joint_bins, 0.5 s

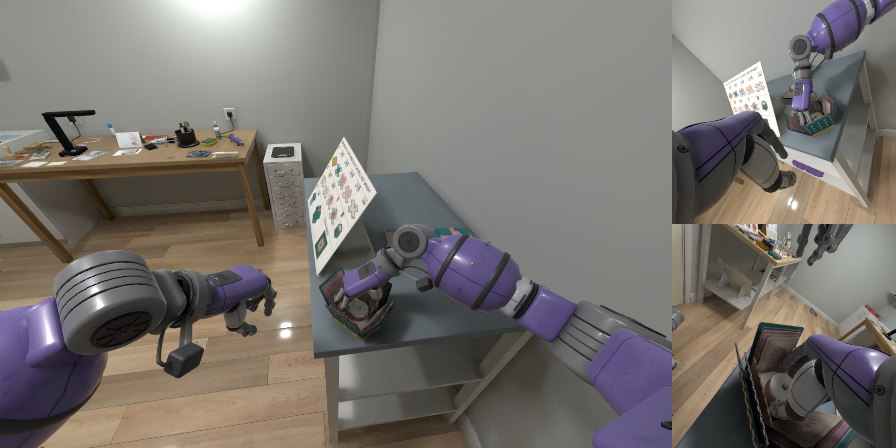R joints 57 47 -37 93 83 -69 -54, 478 -197 29, 0 0 -100, 25 97 0, 36, tips 15 20 124, 25 71 125, 6 72 124, -10 43 55. L joints 73 38 -52 128 51 -75 21, 434 14 168, 6 -7 -100, -62 78 -9, 11, tips 15 -28 124, 15 -65 126, 7 -43 74, -10 -40 66. Torso joints 426. Base. Camera 169 -29 543, 76 -27 -60, -34 -94 0

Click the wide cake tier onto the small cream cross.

131 132 130 136 130 123 135 57 128 128 128 128 128 128 128 128 128 128 128 128 128 128 128 129 128 128 129 29 128 128 128 128 128 128 128 128 128 128 128 128 128 128 128 128
